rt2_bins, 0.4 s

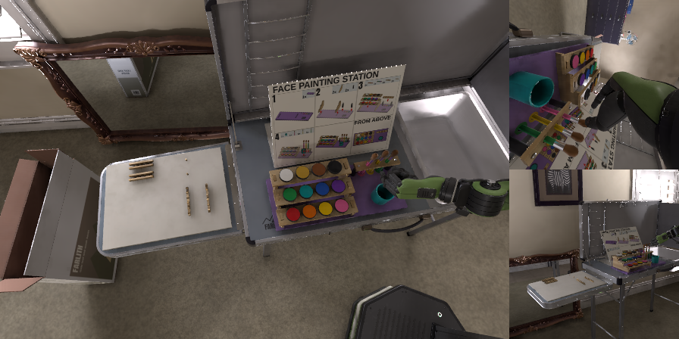R 481 -403 949, 57 -66 -49, 74 68 -4, 11, tips 15 28 125, 15 65 125, 6 43 74, -10 40 66. Base. Camera 712 29 1691, 17 -37 -91, -93 -37 -2

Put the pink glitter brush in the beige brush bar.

0 120 136 139 128 131 128 227 128 128 128 128 128 128 128 128 128 128 128 128 128 128 128
